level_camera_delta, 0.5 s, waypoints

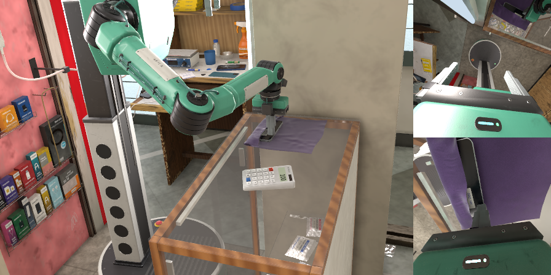R 151 694 1405, -1 100 -1, 91 0 -41, 0. L -8 321 1663, 0 100 0, -25 0 -97, 110. Camera 723, -4 44 89, 100 10 0

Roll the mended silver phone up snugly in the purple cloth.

R558467438500500500514 L500500500
